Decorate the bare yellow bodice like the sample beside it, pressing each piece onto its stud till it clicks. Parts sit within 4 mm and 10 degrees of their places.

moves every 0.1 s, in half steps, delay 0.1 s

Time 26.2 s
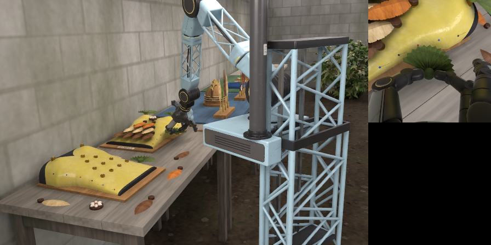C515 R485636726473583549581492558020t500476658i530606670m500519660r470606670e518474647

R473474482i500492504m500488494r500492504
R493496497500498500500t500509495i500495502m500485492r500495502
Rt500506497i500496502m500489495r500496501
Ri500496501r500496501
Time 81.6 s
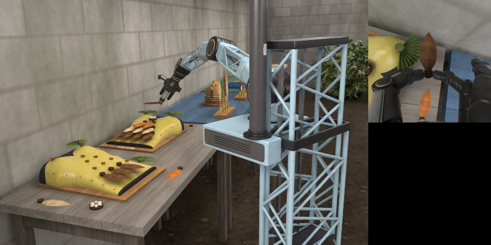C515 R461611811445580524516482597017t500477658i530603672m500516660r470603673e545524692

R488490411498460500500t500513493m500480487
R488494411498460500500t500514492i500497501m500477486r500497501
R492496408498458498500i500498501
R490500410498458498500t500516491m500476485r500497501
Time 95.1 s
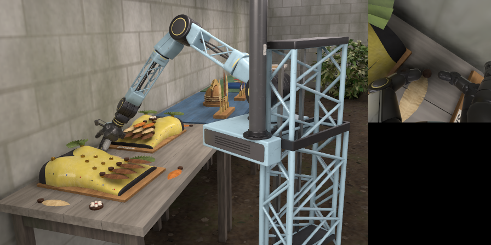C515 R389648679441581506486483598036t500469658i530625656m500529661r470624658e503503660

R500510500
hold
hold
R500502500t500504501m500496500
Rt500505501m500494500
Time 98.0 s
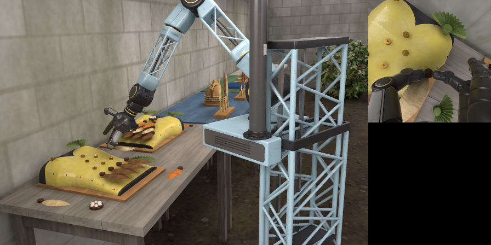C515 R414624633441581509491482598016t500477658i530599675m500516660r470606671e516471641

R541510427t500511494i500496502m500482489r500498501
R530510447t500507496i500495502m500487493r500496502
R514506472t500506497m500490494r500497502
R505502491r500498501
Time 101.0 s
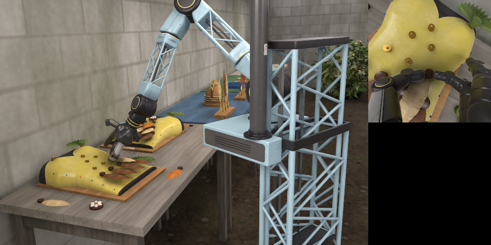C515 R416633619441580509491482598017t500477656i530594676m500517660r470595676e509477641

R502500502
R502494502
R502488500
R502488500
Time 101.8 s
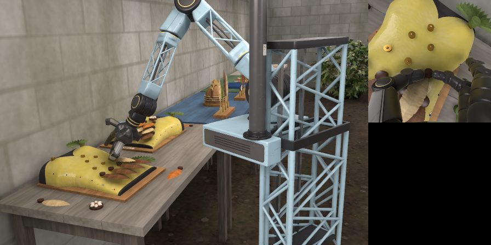C515 R417632619442581509491483598016t500477659i530594676m500515662r470595676e509476641

R500492500t500504498m500493496
R500494500t500499499m500500499
Rm500501499
Rt500498499
R502496500t500498500m500502500
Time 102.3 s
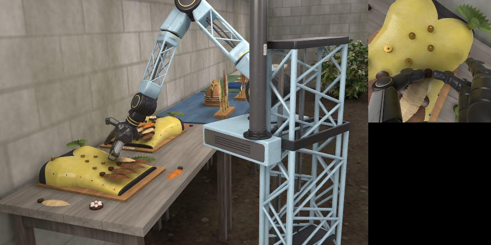C515 R417631619441580509491482598016t500476658i530594676m500516662r470595676e510476640

R502490500t500496500i500514493m500507499r500514493
R502478502t500494500i500520489m500509499r500520489
R505468509t500492500m500511499r500520488
R524470537500504500500t500495500i500515490r500516489
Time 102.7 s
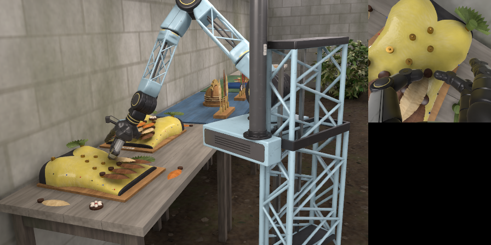C515 R417629619442581509491482598026t500473658i530606671m500521661r470606671e511473639

R544478564500510500500t500498500i500512491m500504500r500511491
R558488584498512500500t500501500i500509493r500507494
R562496589498512500500t500501500i500505495
R563502591500512500500r500502498
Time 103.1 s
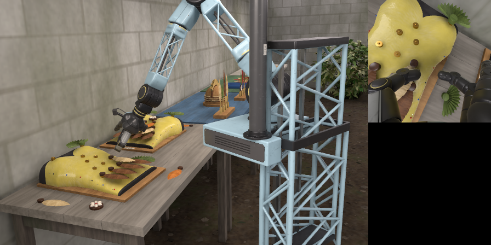C515 R425624631442581513497483598037t500468658i530622659m500528660r470622659e521468641

R565504591500512500500
R563506591500514500500r500501499e559504543
R563508591500514498500e557506540
R563510591502512498500i500501500e558506535
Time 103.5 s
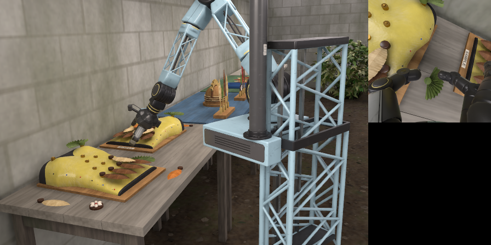C515 R439624651443580518506483598036t500469658i530624657m500528660r470624657e535468651

R563508591502512500500e558506534
R563508591500514500500
R563508591500514500500
R565510591500512500500
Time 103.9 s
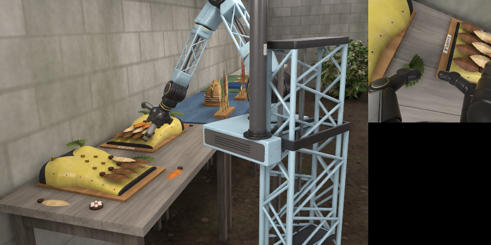C515 R452626671446581523516483597036t500469658i530625656m500528660r470624657e548469659

R565508591500512500500
R563506591500514500500
R562506589502514500500
R562508589502512500500
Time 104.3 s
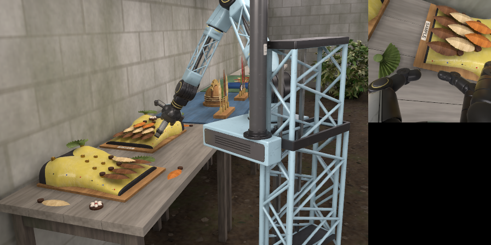C515 R466628691448581528525483595036t500469658i530625657m500528660r470624657e560472664

R563508591500512500500
R563508591500514500500
R563506591500514500500
R563508591500514500500
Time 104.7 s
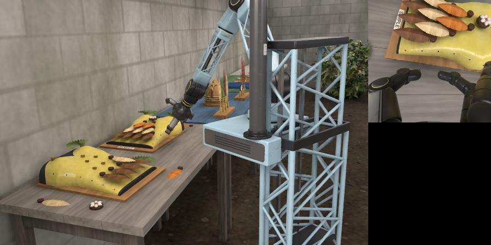C515 R480630711451581533534483593036t500469658i530625657m500528660r470624657e571475669

R563508591502514500500
R562508589502512500500
R562506589500512500500
R565506591500514500500
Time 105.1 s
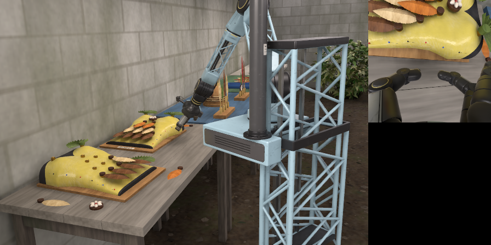C515 R494631730454581537542483589036t500469658i530625657m500528660r470624657e580478672

R562506589502514500500
R562506589502514500500
R562508589500512500500
R563506591500512500500
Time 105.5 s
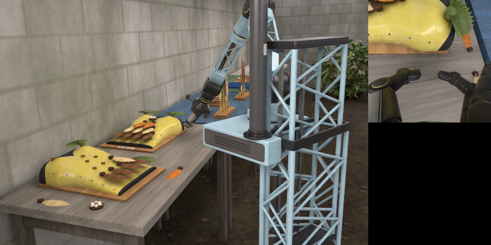C515 R508633750458581542551483584036t500469658i530625657m500528660r470624657e587483675

R563506591502514500500
R561506590502514500500
R561506590502514500500
R562506589502514500500
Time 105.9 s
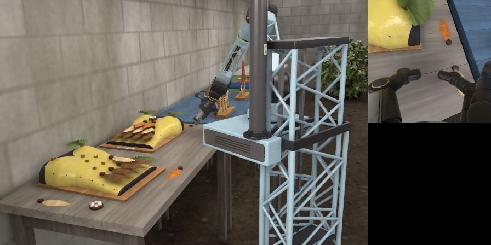C515 R521635770462581545559483579036t500469658i530625657m500528660r470624657e590489679

R560506586502512500500
R550506571500510500500
R537504553500508500500
R516500528
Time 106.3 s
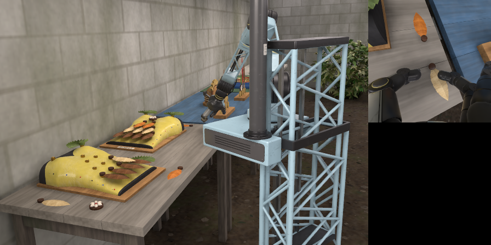C515 R534637788466581548565483574036t500469658i530625657m500528660r470624657e592495683

R505500507
hold
hold
R484526513502502500500
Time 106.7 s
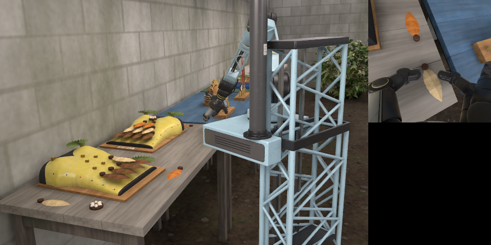C515 R537637792467581549567483573036t500469658i530625657m500528660r470624657e592497684

R469552523
R471560519500502500500
R489546510
R500530502
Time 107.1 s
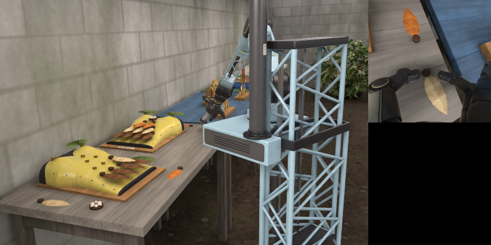C515 R532646795468581549567483572036t500469658i530625657m500528660r470624657e587504689

R500524498
R498512500
hold
R500502500
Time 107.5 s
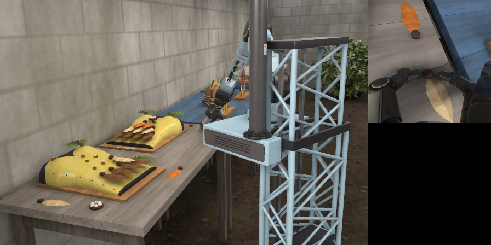C515 R532650795468581550568483572036t500470657i530625657m500528660r470624657e588509690

hold
Rt500501501m500498500
Rt500504501m500495500
Rt500504501m500495500
Rt500504501m500495500
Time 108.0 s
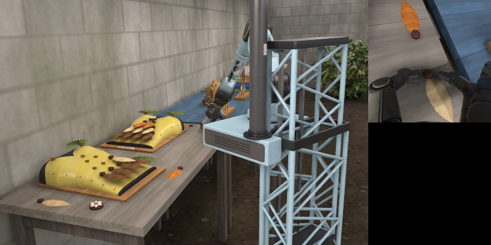C515 R532651795468581550568483572031t500471658i530625657m500525660r470624657e588509690

Rt500503500m500495500
Rt500503500m500495500
Rt500503500m500495500
Rt500503500m500495500
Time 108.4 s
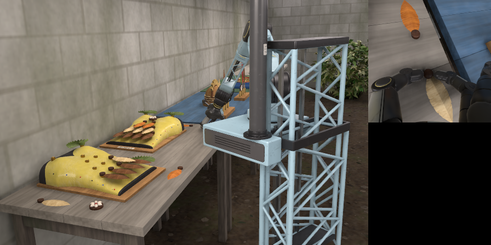C515 R532651795468581550568483572022t500475658i530625657m500520660r470624657e588509690

Rt500504500m500495500
Rt500504500m500495500
Rt500502499m500496498r500499501
Rt500507496i500496503m500487492r500495505
Rt500512492i500492506m500479486r500493506
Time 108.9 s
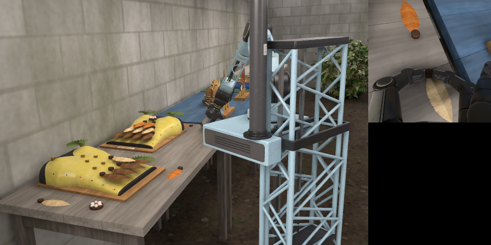C515 R532651795468581550568483572016t500477658i530625657m500516661r470624657e588509690

Ri500493506r500493506
R500500500t500511493i500492506m500480487r500492506
R500490500t500508495i500492506m500485491r500492506
R497480496t500505497i500492506m500489494r500492506
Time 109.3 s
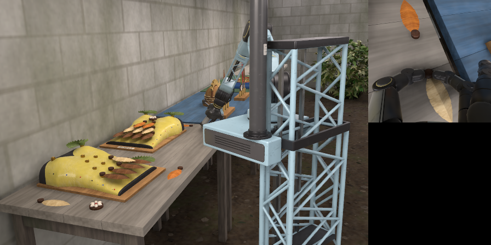C515 R532651795468581550568483572016t500477658i530615665m500516661r470615665e588509690

R489468481i500492505r500492505
R478464463i500492505r500492505
R462470437500502500500i500492504
R451478417i500493504r500494503
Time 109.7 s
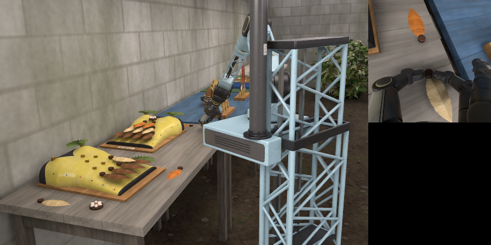C515 R529644790468580550568483571016t500477658i530605671m500516661r470605671e586502688

R443484408500502498500t500506497i500493503m500488493
R443486406500504498500i500494503m500489493r500496502
R443488406t500507496i500495502m500487492r500495502
R445488407498502500500t500509496m500484491
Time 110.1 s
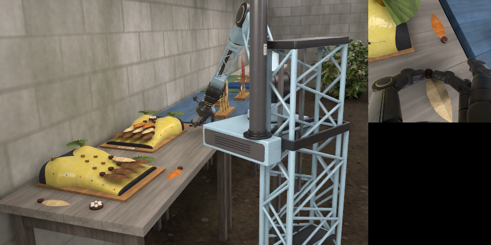C515 R517640770470580551569482570016t500477658i530597675m500516661r470600674e579491681

R443488408498502500500t500510495m500482489r500496502
R443490406498502500500t500509496i500498501m500484491r500497501
R443490406498502500500t500510495m500482489
R443488408500502500500t500509496m500484491
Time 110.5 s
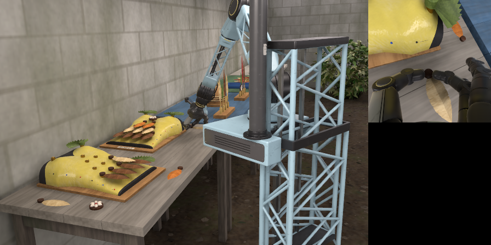C515 R504638749470581551571483569016t500477658i530595676m500516661r470595676e570483675

R443490406500502500500t500506497m500489494r500499501
R443490406498502498500
R445490407498504498500
R443488408t500507496i500501500m500487492r500501499
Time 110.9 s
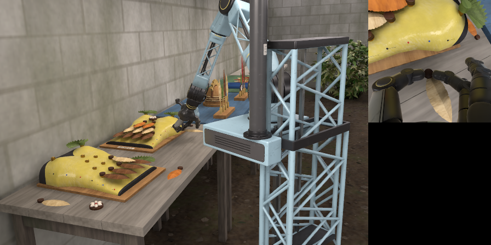C515 R492635729471581552572483567016t500477658i530594677m500516661r470594677e559476668

R443488406500502500500t500509495m500484490
R445488405500502500500t500510495m500482489
R443490406500502500500t500511494m500480487
R443490408500504500500t500513493m500478486e447486462
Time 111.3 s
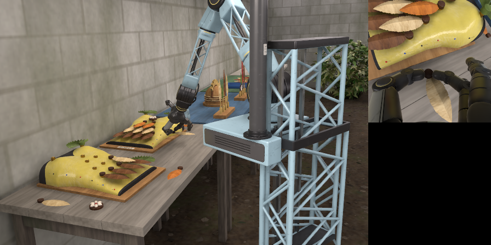C515 R480633709472581552573482566016t500477658i530595677m500516660r470594676e546471660

R443490406m500477485e447488462
R443488406498502500500t500515492m500475484
R443488406498502500500
R443488406500502500500
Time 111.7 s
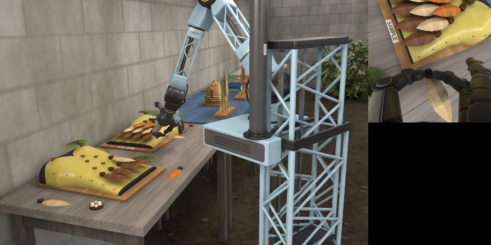C515 R468630689473581553575483564016t500477658i530595677m500516661r470595676e535468651

R443488406500502500500
R445490405
R445490405500502498500
R443488406500504498500
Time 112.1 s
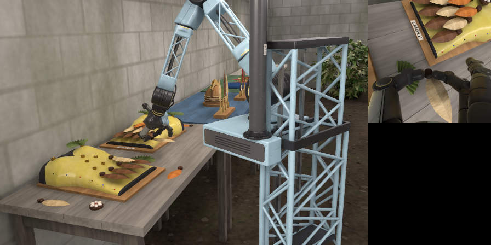C515 R456628668474581553576483563016t500477658i530595677m500516661r470595676e523467641

R443488406e457502460
R445488405500502500500
R445488407498502500500t500514493i500499500m500477486r500499501
R443488404498502500500t500512494m500481488
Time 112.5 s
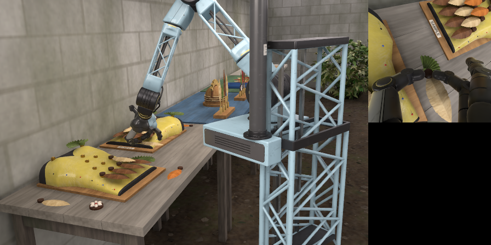C515 R444625648476581554577482561016t500477658i530595677m500516661r470595676e513467632

R443490406500504500500t500514493m500478486
R445492405t500513493m500479487
R443494406500502500500t500511495m500481489r500499500
R445494405t500508497i500498501m500487493r500498500
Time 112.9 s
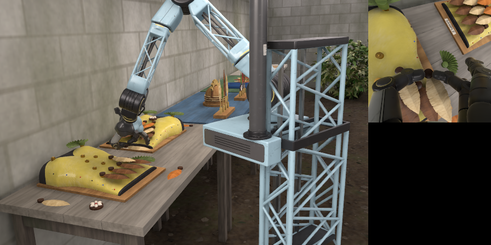C515 R431623627477581555579482559016t500477658i530594677m500516661r470594677e503469622

R445498407498502500500i500499500r500499500
R446500411i500500499r500501500
R456502424500502502500i500501499
R467500444
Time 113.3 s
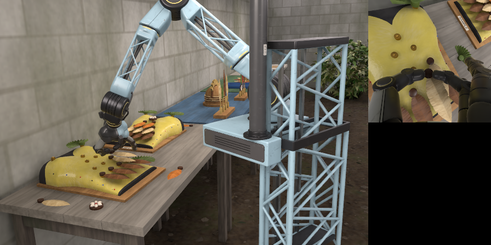C515 R419623608478581554579482558016t500477659i530593677m500516661r470593677e493475614

R484500472
hold
hold
hold
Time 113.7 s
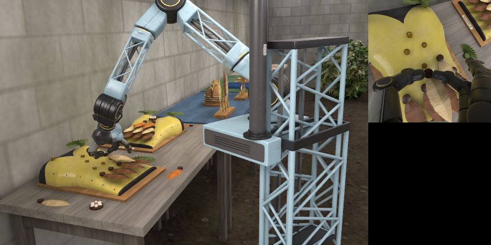C515 R416623603478581555580483557016t500477659i530593676m500516661r470594677e489477610

hold
Rt500507496i500511495r500514493
Ri500514493
Ri500514492r500514492
Ri500513492r500513491
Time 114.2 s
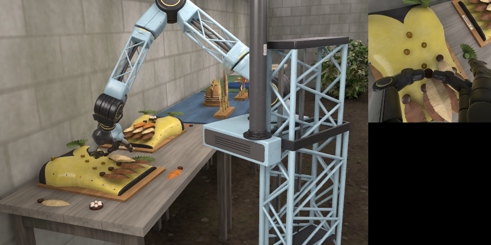C515 R416623603478581555580483558016t500477658i530602673m500516661r470604672e489477610

Ri500513491r500513491
Ri500512492r500513490
Ri500509493r500511491
Ri500507494r500505496
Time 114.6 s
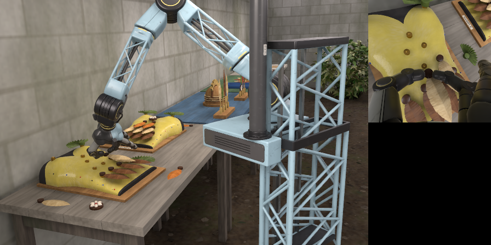C515 R416623603478581555580483558016t500477658i530618662m500516661r470620661e489477610

hold
hold
R487514510500498500500e490516514
R475526522500496500500
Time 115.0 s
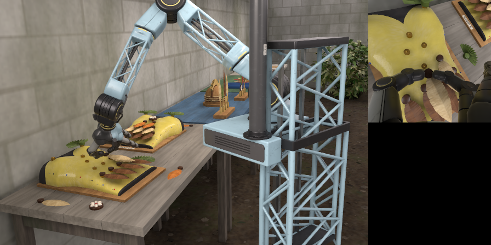C515 R416623603478581555580483558016t500477658i530624657m500516661r470625657e489477610

R475532524500496498500
R484524515500496500500
R493518505
R498514500
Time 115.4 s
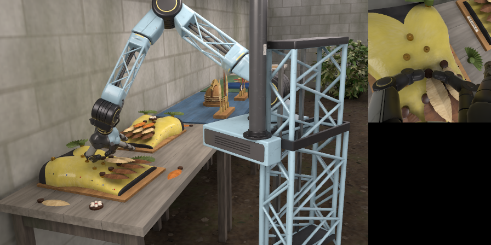C515 R412629607477581554578482560016t500477658i530625656m500516661r470625657e486483613

R500510500
R502508500
R500508500
R500506500
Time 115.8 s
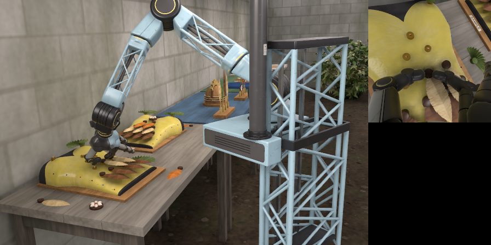C515 R411631607476581554578483560016t500477658i530625656m500516661r470625657e484484614

hold
hold
R500500500500496500500
R500500500500492500500
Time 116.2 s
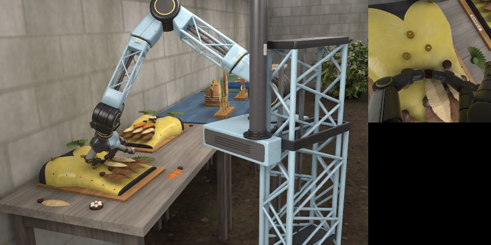C515 R411632607476581554578483560016t500477658i530625656m500516661r470625657e484485613

R500504502500492500500
R500510502
R500514502
R500518502
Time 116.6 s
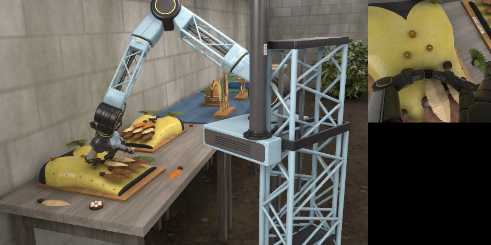C515 R411632607474580553575482564016t500477658i530625656m500516660r470625657e484484614

R502520502i500502499r500501499
R502522502
R502522502
R502520502r500501499
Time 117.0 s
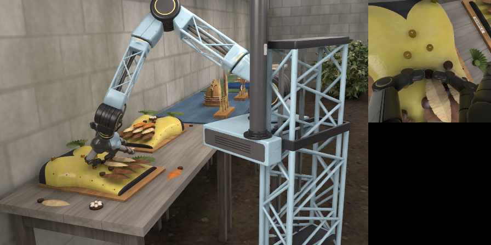C515 R411633607473580553575483564016t500477657i530627655m500517659r470625656e484485614

R502512502
R502502502
R502494502
R502490500
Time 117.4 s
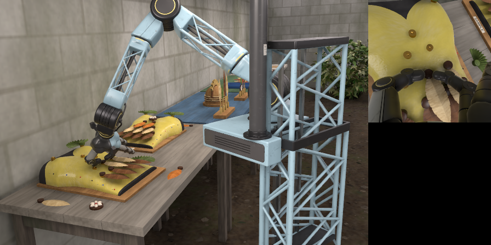C515 R411632607474581553575483564016t500477658i530627655m500516660r470626655e484484614

R500490500
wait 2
Rt500504498m500494497
R500496500t500500499m500499500
Rt500499500m500501500
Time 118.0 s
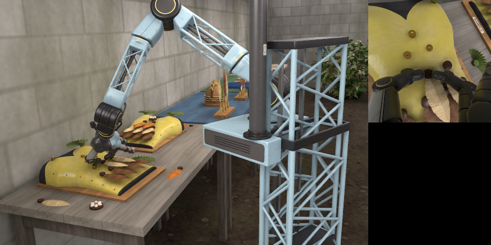C515 R411632607474581553575482564016t500477659i530627655m500515661r470626655e485484614

hold
Rt500498500m500502500
R502500500t500497500m500505500
R500496500t500495499i500499501m500508499r500499501
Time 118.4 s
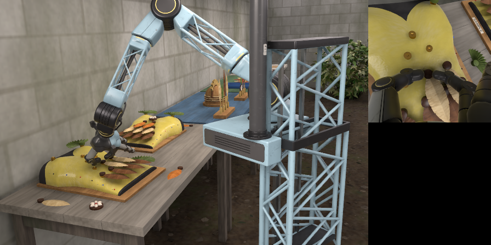C515 R411631607474581553575482564018t500475659i530627655m500517661r470626655e485484614

R500490500t500492500m500510499
R502486502500502500500t500490501i500498501m500511499
R503482504t500493501i500499501r500499501
R505478505500504500500t500498500
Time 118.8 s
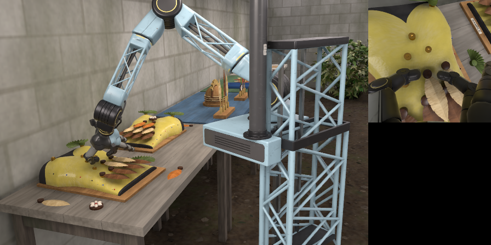C515 R411629607474581553576483563038t500467659i530624657m500528660r470625656e486482614

R507478509500506500500t500501499
R518482522500514500500
R523484533498522500500
R528488538498526498500
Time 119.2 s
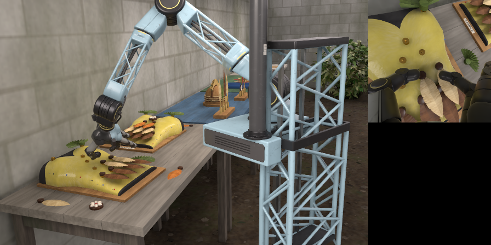C515 R414625610478581555580483557041t500467658i530625657m500531660r470625657e489479614

R528492538500528498500
R528494538500528498500
R529496540500528500500
R529498540500526500500
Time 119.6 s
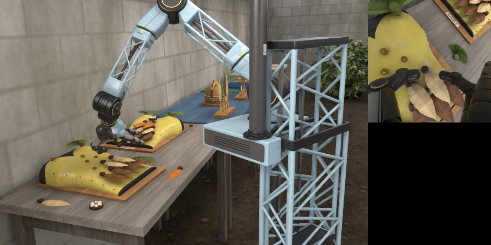C515 R420623619490581557590483540041t500467658i530625657m500531660r470625657e491478617

R528500538500526498500
R529504540498528498500
R529508540498528500500
R529512540500526500500
